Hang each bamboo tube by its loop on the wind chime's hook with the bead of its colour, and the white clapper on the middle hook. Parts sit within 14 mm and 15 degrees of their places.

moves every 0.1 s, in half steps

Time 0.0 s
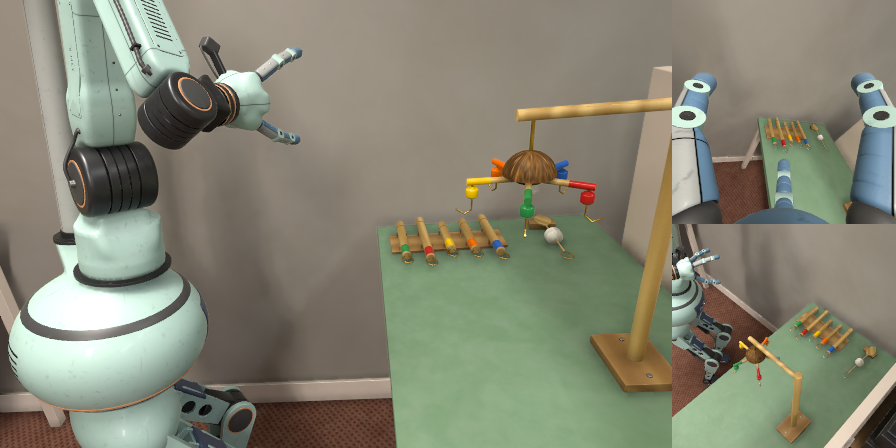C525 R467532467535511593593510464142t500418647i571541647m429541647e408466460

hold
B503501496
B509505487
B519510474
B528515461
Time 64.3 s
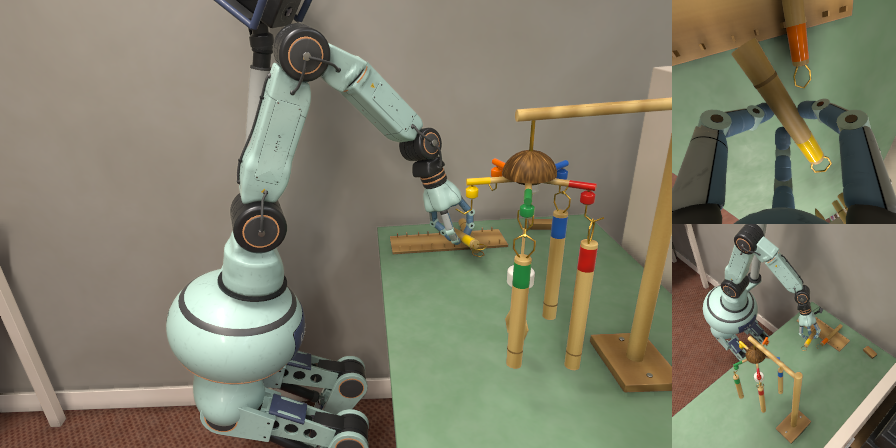C525 R561637523535593492568469434027t500479645i521513646m483508644e477520509

R498486400482474478500t500504499
R496484403482472478500t500503499
R493482406483474480500i491495497
R494484425488480484500
R494488444489484488500t500502499i492495497m503501499
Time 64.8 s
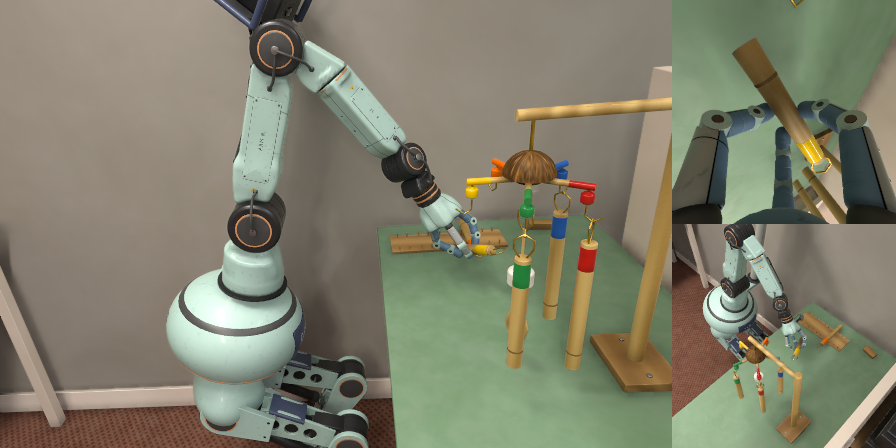C525 R560633498554584491573448456026t500480645i521513646m483508644e467517506

R496488454490486491500i493496497
R496488451491486489500t500501500i494496498m502502500
R497482434486482482500
R496478417482478478500
R492474410482476478500
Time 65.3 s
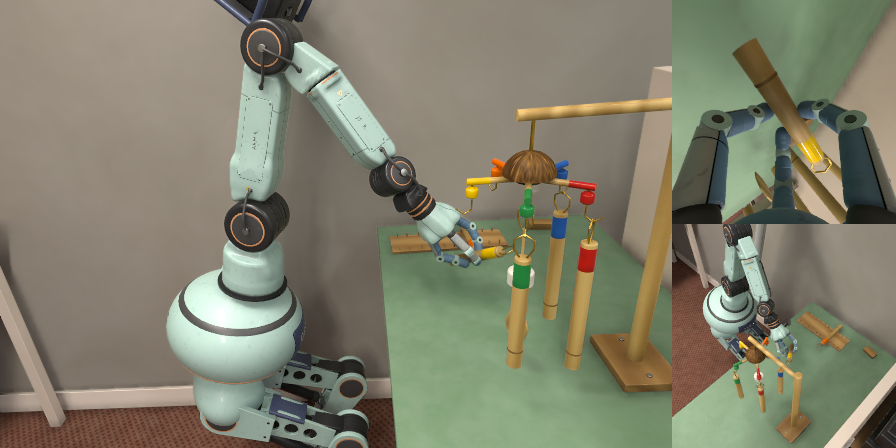C525 R559629482566575492571434476027t500479646i521513646m483509645e465516506

R485476412482474481500t500502499i493496497m503501499
R478478413480476480500t500501499i494496497
R471480415480476477500m502502499
R462482416480476477500m502502500
R457482422480478477500t500502499i493496497m503502499
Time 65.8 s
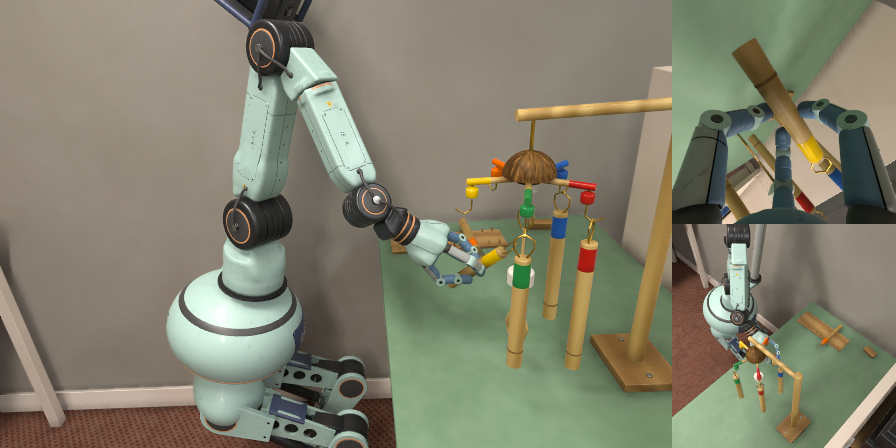C525 R553623458580560499560420505027t500479645i521513646m483509644e470517502

R449482428479480476500t500503499i492496497m504501499
R445482432479482476500i491495497m505500499
R442478438479484473500t500503499
R443474444479486473500i491494496
R443470450477490472500
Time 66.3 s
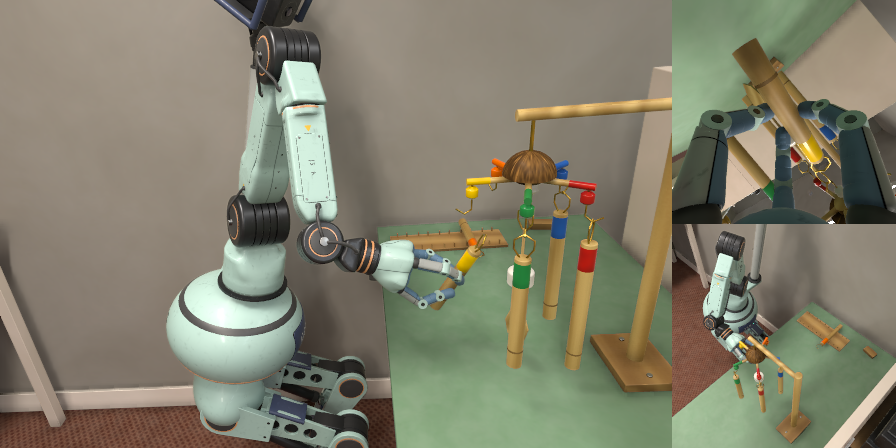C525 R538617441592539504536412530026t500480645i521513646m483508645e473521487

R449468458478492470500
R459462459480492469500m505501498
R471458461480492471500
R487460467481494473500i492495496
R501462472484494475500t500502499i493496497m503502499
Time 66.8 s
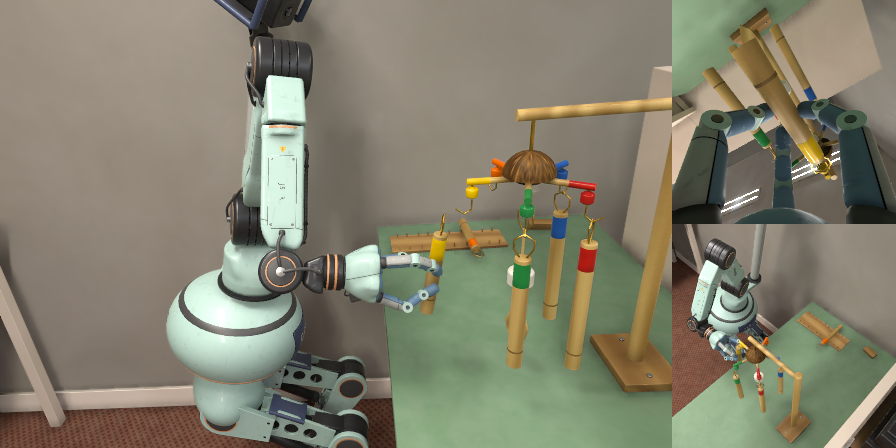C525 R529606430599514506510413549026t500480645i521513646m483508644e471524474

R510470477489496482500i492495496m504502499
R512478484494498489500t500501500i494496497m502503500
R508488494497498495500
Ri495497498m501500500
Rm501500500
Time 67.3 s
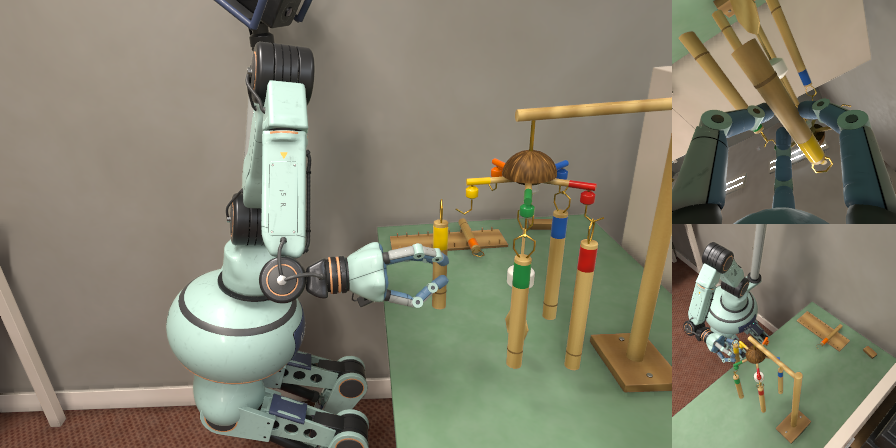C525 R531600426600506508500416554027t500480645i521513646m483509644e472525471

hold
R503500500
R511502499500500503500i495496498
R520502499
R527502500m502501499
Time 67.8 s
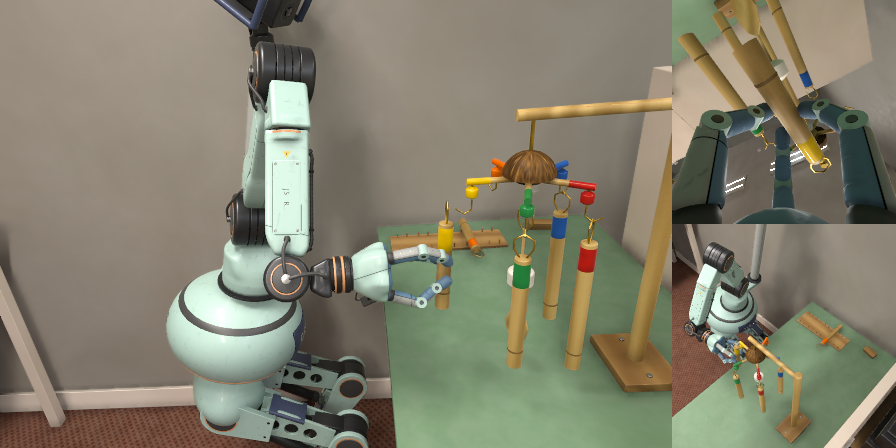C525 R533601426599507508501416554027t500479645i521513646m483508645e473526471

R528502498
R523508499
R514514499499500501500m502502500
R508516499
R507518501
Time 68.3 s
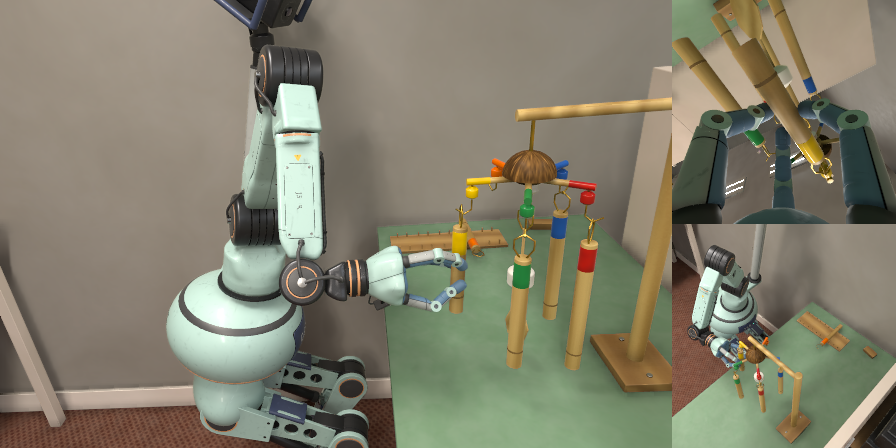C525 R538603426599507508502416555027t500479645i521513646m483508644e475527470

R504516501
R501512499
R500506500
R500502500
hold
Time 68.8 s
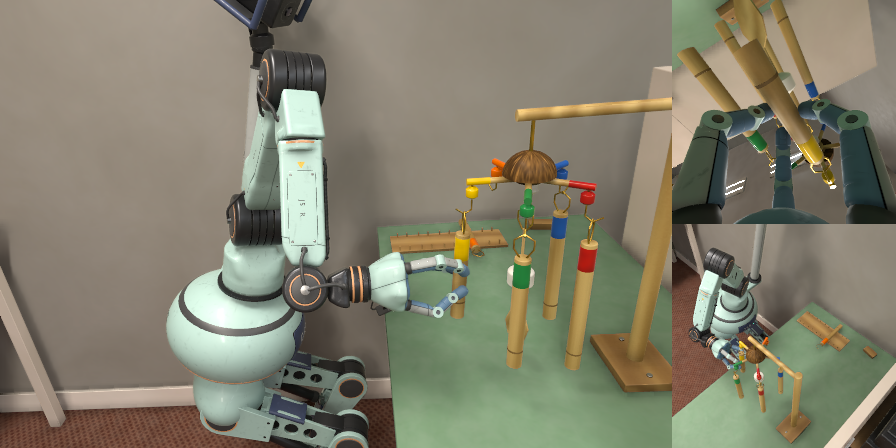C525 R539606426599507508502416555027t500480645i521513646m483509645e476528468

hold
Ri498498499m501501500
Rt500499500i500499500m500499500
Rt500498500i502501500m498501500
Rt500495500i503502500m496502500
Rt500491501i506503500m494505501
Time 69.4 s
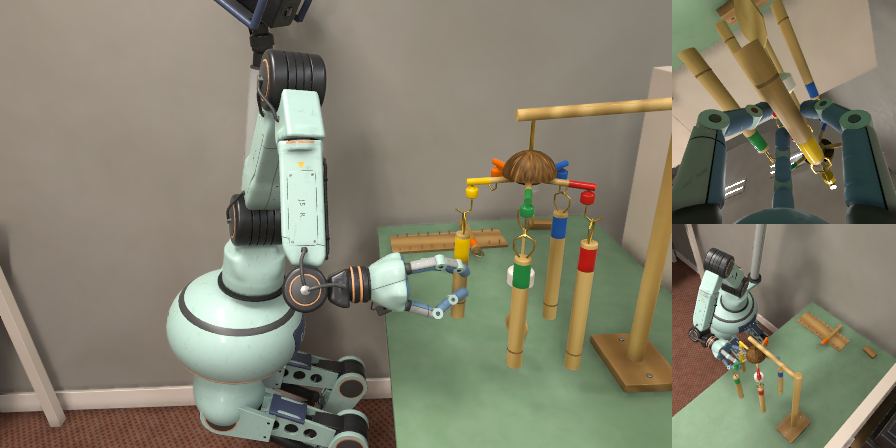C525 R539606426599507508502416555033t500476645i524515646m480510645e476528468

Ri505502500m494505501
Ri502500500m495504501
Rt500498500
Rm498502501
hold
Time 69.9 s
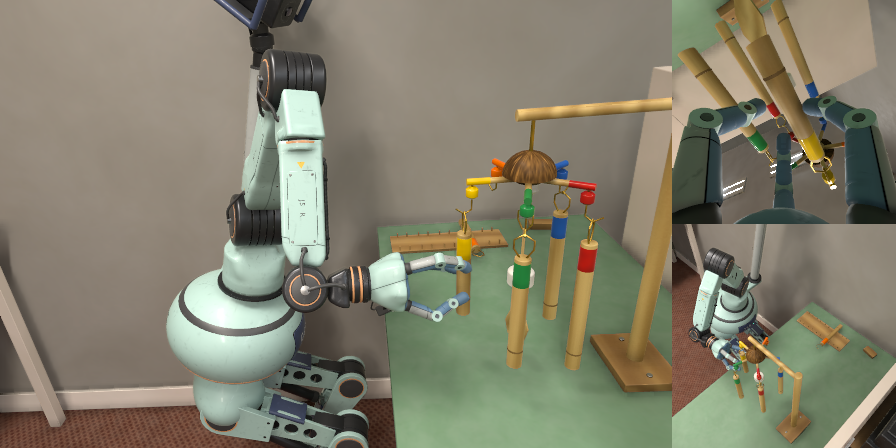C525 R539606426599507508502416555045t500470646i527516646m474515646e476528468

hold
R490500499
R479498500m499500500
R469498502502500504500
R462498509503498508500
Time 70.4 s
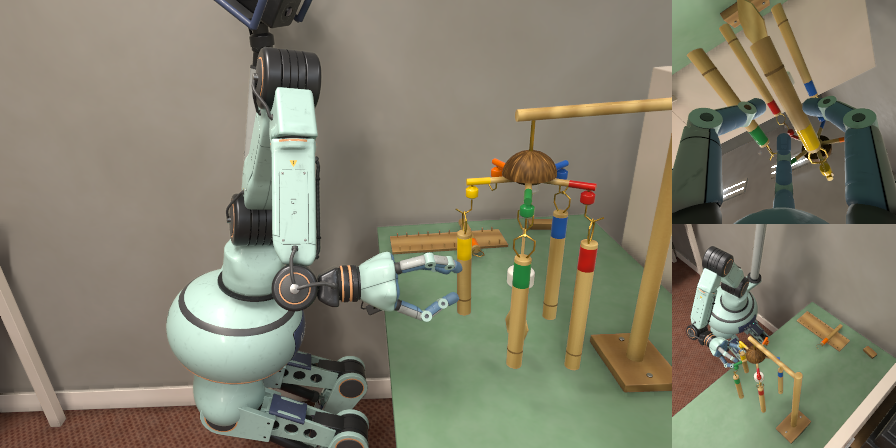C525 R534606426599509508503416554045t500470646i527516646m473515647e474527468

R459500528507496517500
R465504546509496526500
R483508565510494531500
R503514575512494532500
R530522578512496532500
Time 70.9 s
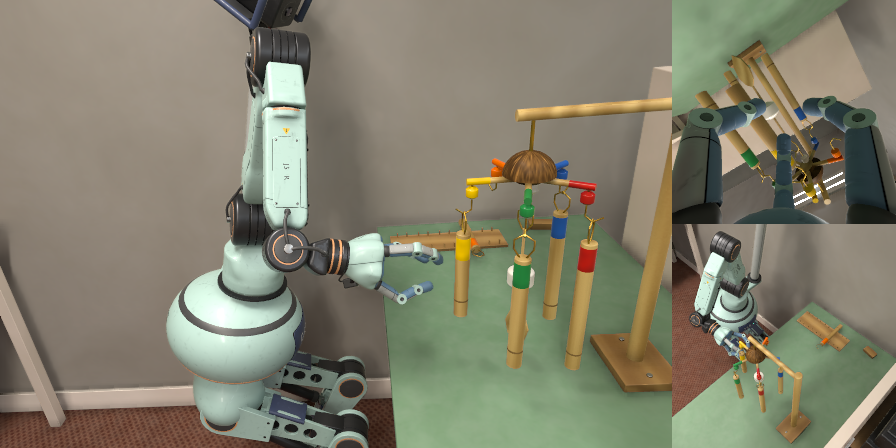C525 R529609442594533514523415547045t500470646i527516646m473515647e470520484

R551526575512496532500
R564526570509498529500
R569524569507502525500
R568524568508504521500
R567524572507506519500
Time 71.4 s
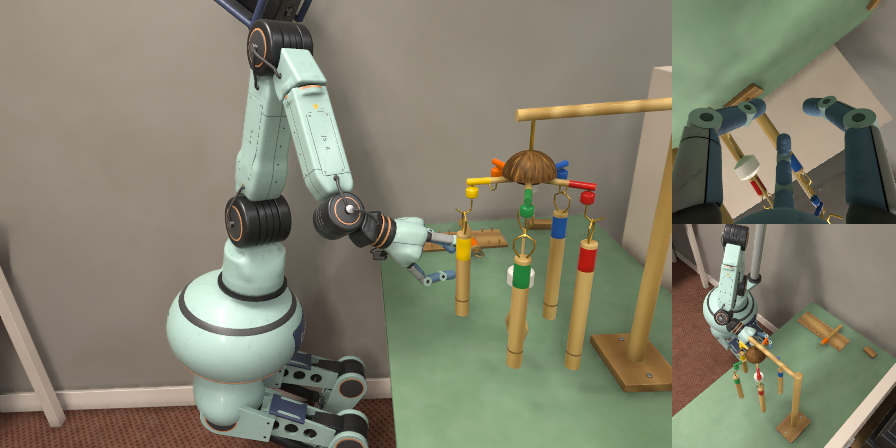C525 R546616461584552516543419539045t500470646i527516646m473515647e469517500

R563524577507506519500
R553524582507508517500
R545526585507508517500
R539528588507508517500
R535528590505510518500
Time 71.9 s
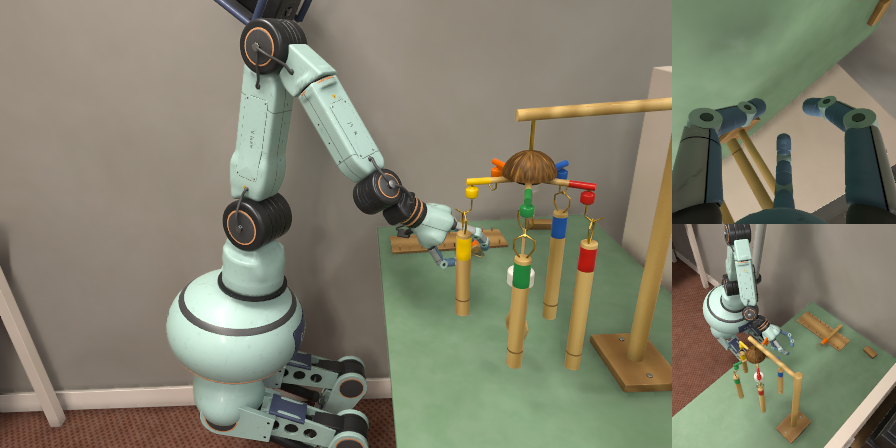C525 R559624484575564513559425531045t500470646i527516646m473515647e466516506

R533526593505512518500
R531524594504512517500
R528524595505512515500
R523524595505510518500
R518522594507508519500
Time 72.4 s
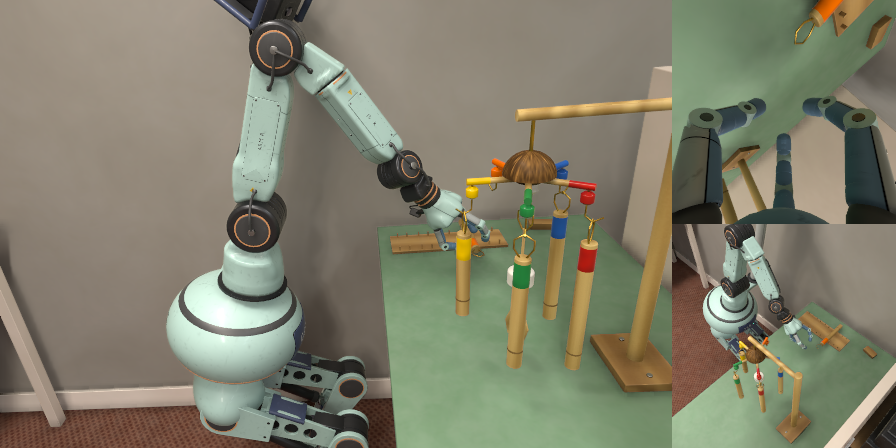C525 R566631510565576508574435520045t500470646i527516646m473515647e468517506

R517518587508508518500
R512518580507508517500
R515518580505508518500
R518516588505510518500
R523516595506512521500
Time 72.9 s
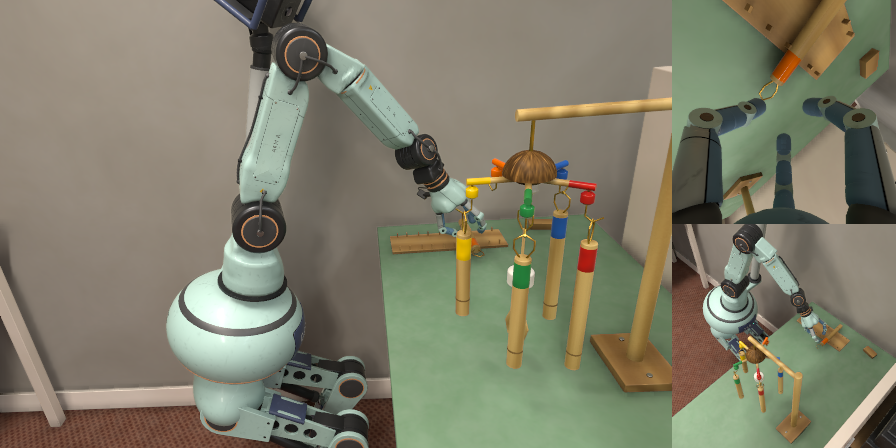C525 R570635532551585507585448510045t500470646i527516646m473515647e477520509

R520516598507512525500
R517516592509510526500
R513512579510508525500
R511510557508508521500
R508508534505506515500
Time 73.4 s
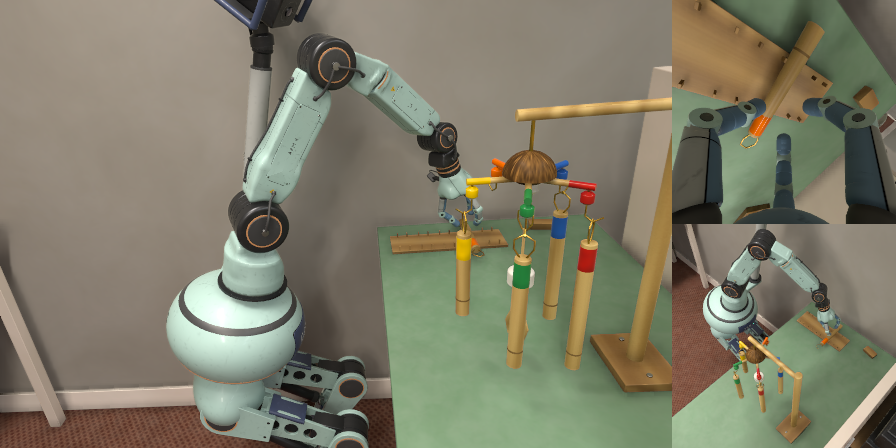C525 R573639553532594509595468498045t500470646i527516646m473515647e490526517

R505506518504504511500
R502502507
hold
hold
hold
R507514501494500510500
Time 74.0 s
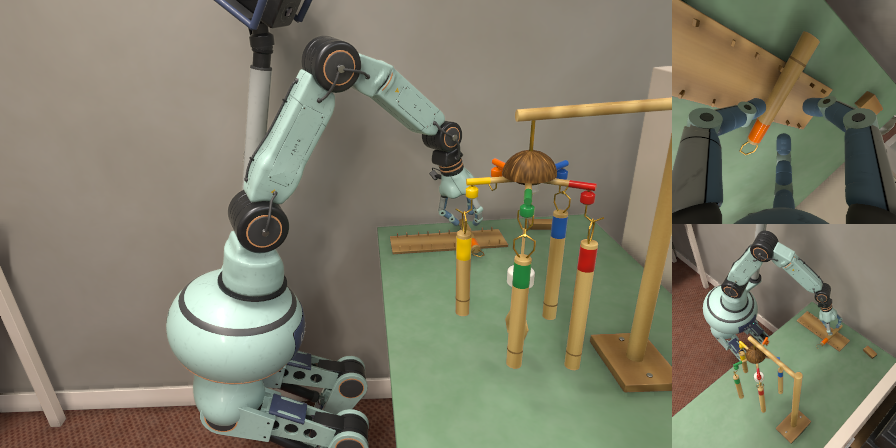C525 R574639555529595509596471497045t500470646i527516646m473515647e492528518

R514530502489500522500
R517538505486502525500
R513536503487502521500
R507532501
R504528498497500503500t500504500i497498500m504498500
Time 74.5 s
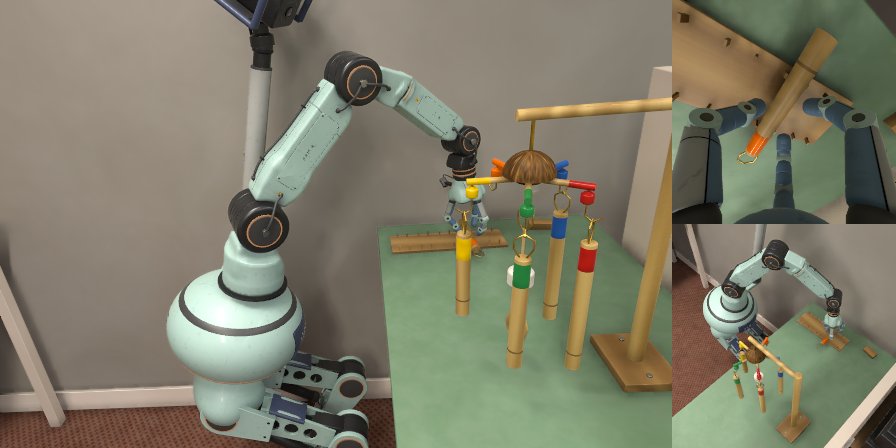C525 R576648555512599499599488498045t500470646i527516646m473515647e504537524

R504520498
R503514500i497498500m504498500
R500510500t500504500i497498500m504498500
R500506500i497498500m504498500
Rt500504501i497498501m504498500
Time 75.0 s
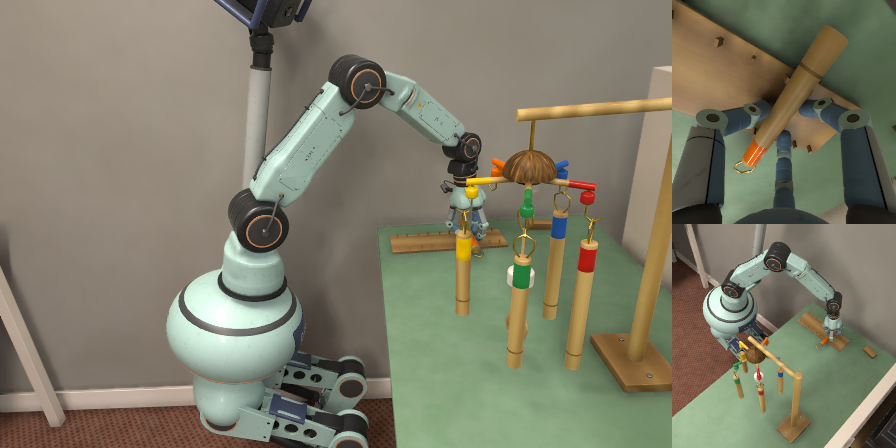C525 R577651555512599499599488498034t500475646i523513646m479513647e505539525

R501504501i497498500m504497500
Rt500499500i496498500m500499500
R503506500i495497500m499500500
hold
Rt500503500i498498499m504498499
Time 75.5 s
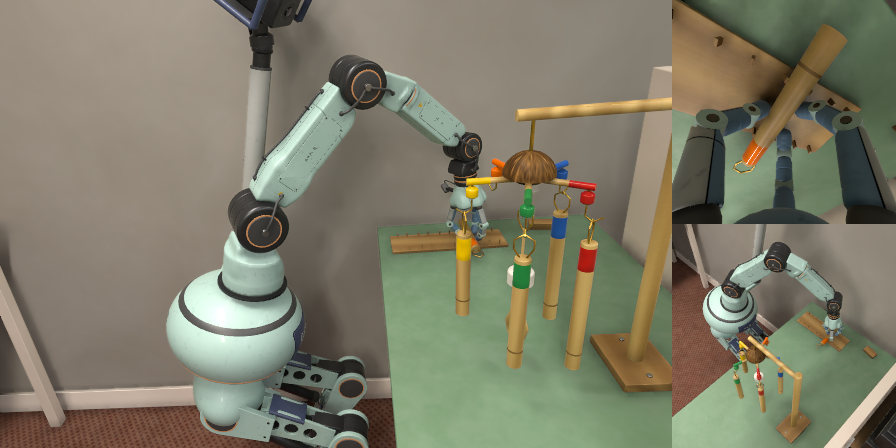C525 R577651555511599499599489498031t500474646i518511647m480512647e506539525

Rt500507499i495496497m508495497
Rt500509497i492495495m510494495
Ri493495496m507494496
Rt500508497i494494497m505495498
R500504500i497494498
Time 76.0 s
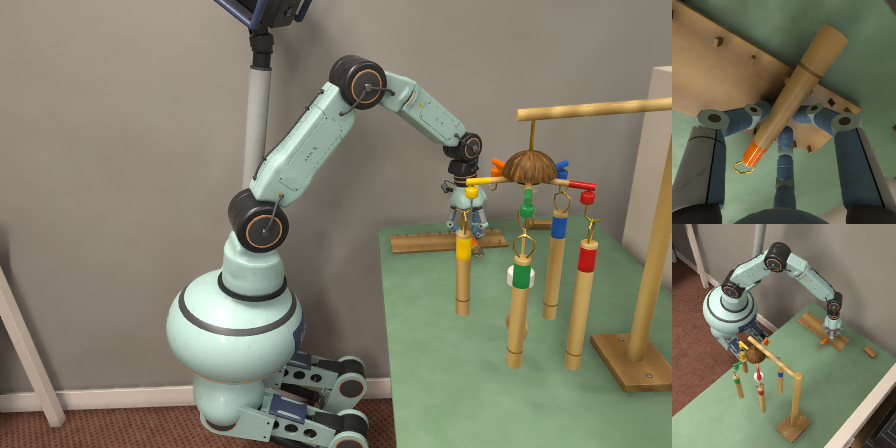C525 R577651555511599499599489498023t500476646i514511645m486511645e506539525

Rm503494499
hold
R500498500
R500488500
R500472500i498494498
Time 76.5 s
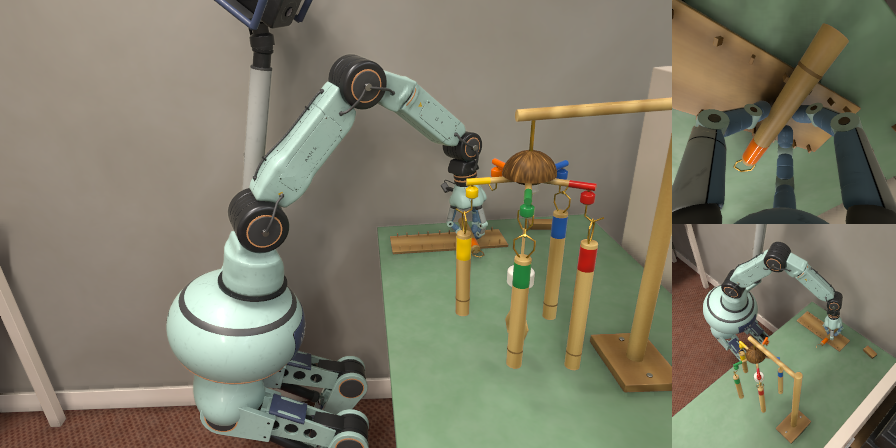C525 R577650555511599499599489498023t500476646i514510645m486510646e505539525

R500460500
R500450500i496496498m505495497
R500446500
R500466500
R501488501
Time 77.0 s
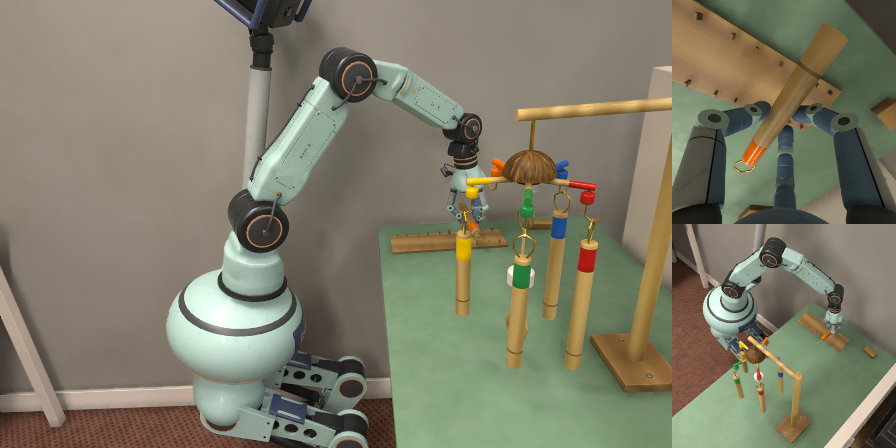C525 R577639555512599499599488498022t500476646i514510645m487510645e501535523

hold
hold
R495496488496500499500
R493490475490498499500
R489484458482496500500
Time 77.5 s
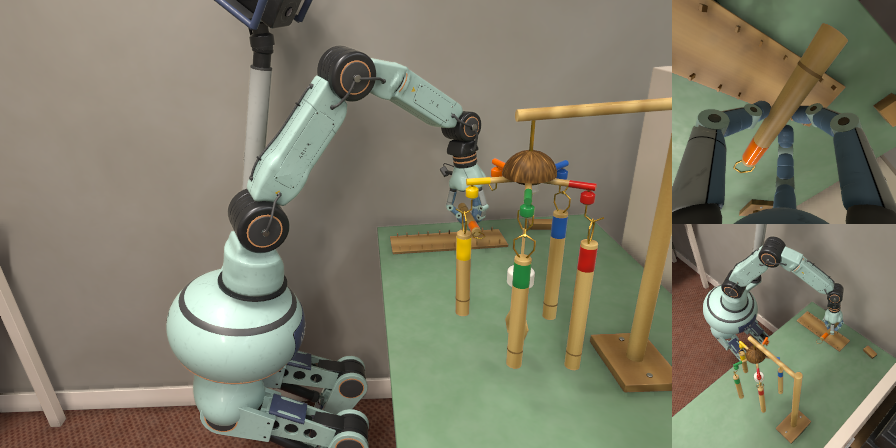C525 R576638552512599496599488499022t500476646i513510645m487510645e500534522

R487478446474496499500
R482474436467496498500
R479470428463494497500
R478470425463494497500
R478470425462494498500
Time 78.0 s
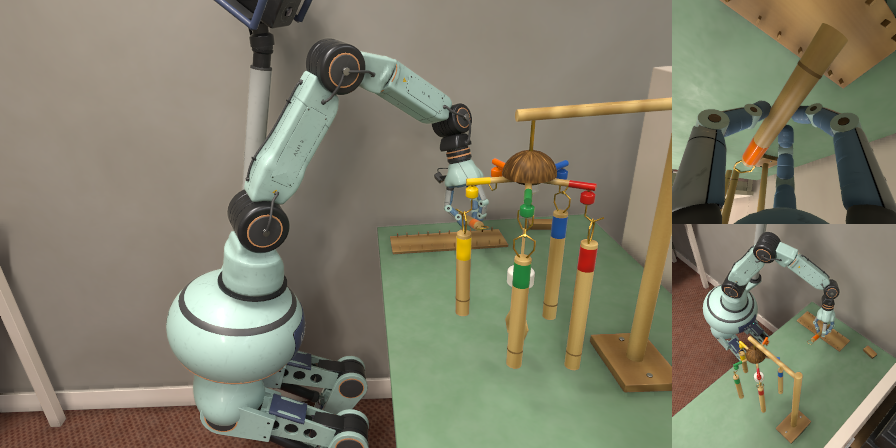C525 R571631534516594468599486508022t500476646i513510645m487510645e494529520

R478470425462494498500
R478470425462496498500
R480470423462496498500
R480470423460494497500
R478470425461494495500
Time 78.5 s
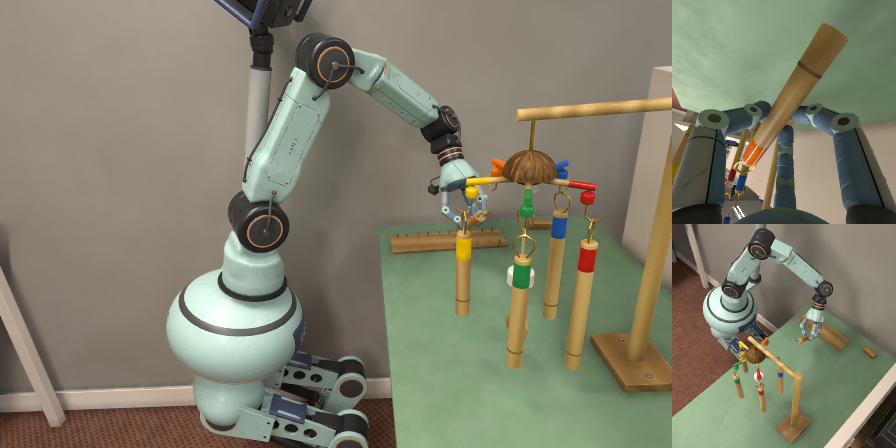C525 R566622512521577439598488518022t500476646i513510645m487510645e489526517

R479470428463496497500
R480470426462496498500
R480472426462496498500
R478472425462496498500
R478472425462494498500
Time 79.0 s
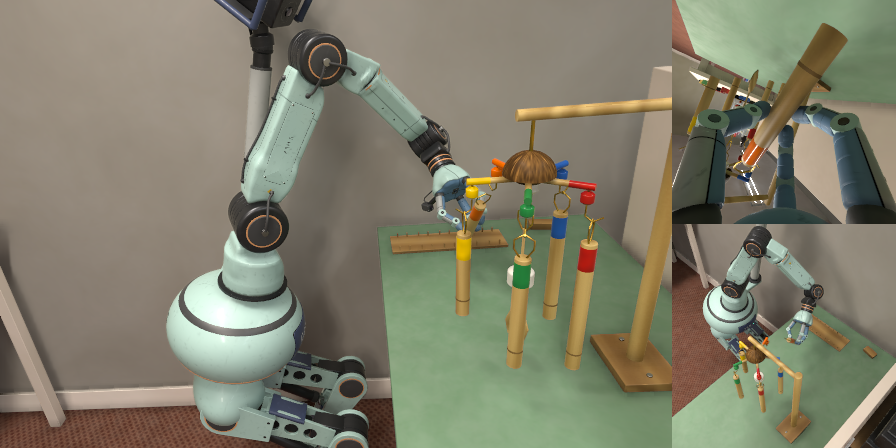C525 R561613491526551418596493526022t500476646i513510645m487510645e485524515

R480472426463494497500
R481474427463496497500
R483474426462496498500
R486476429463496497500
R488480436467496498500
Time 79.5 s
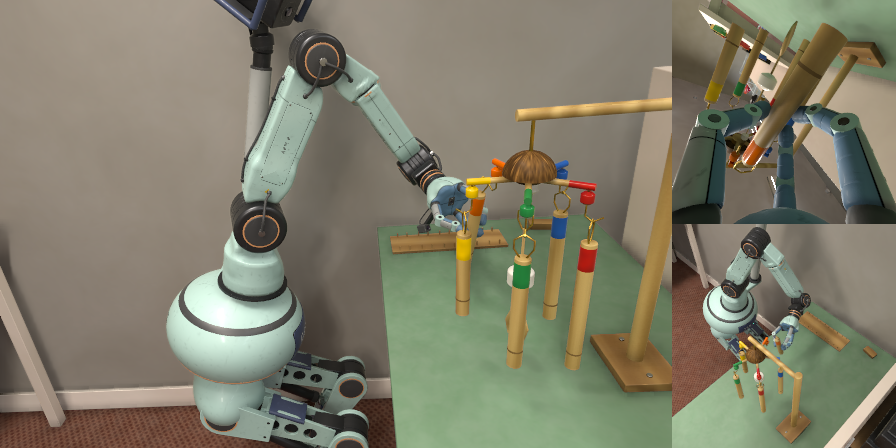C525 R556604471531519407595500532022t500476646i513510645m487510645e486524512

R491486450473496497500
R496492465480496498500
R499496477487498499500
R501498487493500499500
hold
